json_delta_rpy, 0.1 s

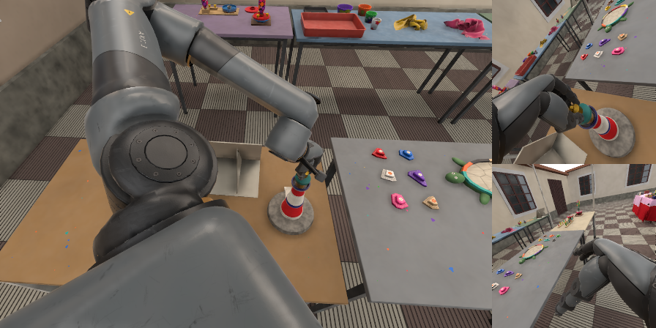R 422 -349 374, 47 58 -67, 81 -58 6, 96, tips 17 -13 122, 29 106 123, 6 107 125, -18 107 121. L 435 281 264, 1 -1 -100, -98 -22 0, 15, tips 19 -30 123, 25 -63 124, 6 -61 124, -14 -43 56. Base. Head 56 52. Camera 91 63 777, 34 51 -79, 83 -55 0

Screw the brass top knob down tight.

{"left": {"position": {"x": 0.5, "y": -0.2, "z": 0.0}, "rotation": {"roll": 0.0, "pitch": 0.0, "yaw": -0.3}, "grip": 0.01, "thumb": {"thumb_x": -0.5, "thumb_y": 8.0, "thumb_z": 5.0}, "index": {"index_x": 0.5, "index_y": -5.1, "index_z": 2.1}, "middle": {"middle_x": 0.0, "middle_y": -3.8, "middle_z": 2.2}}}
